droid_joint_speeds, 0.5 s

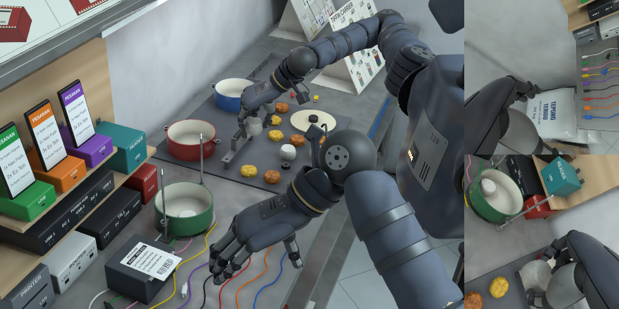R joints 104 102 -111 137 50 -63 35, 394 -412 199, 2 -26 -97, 100 9 0, 27, tips 15 17 124, 15 75 125, 6 44 69, -10 40 62, -21 40 56. L joints 75 61 -42 124 71 -102 51, 475 270 375, 0 0 -100, -100 0 0, 96, tips 15 12 123, 21 -106 124, 4 -106 125, -13 -107 122, -28 -104 102. Torso joints 788. Base. Camera 575 861 973, -8 -82 -56, -100 8 2

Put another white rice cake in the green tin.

[0.04, -0.72, 0.12, -0.26, 0.07, -0.64, 0.91, 0.87, 0.000, 0.000, 0.000, 0.000, 0.000, 0.000, 0.000, 0.000, 0.000, 0.000, 0.000, 0.000, 0.000, 0.000, 0.000, 0.00, 0.00, 0.00, 0.00, 0.00, 0.00, 0.00, 0.00, 0.000, 0.000, 0.000, 0.000, 0.000, 0.000, 0.000, 0.000, 0.000, 0.000, 0.000, 0.000, 0.000, 0.000, 0.000, 0.000, 0.000, 0.000, 0.000]
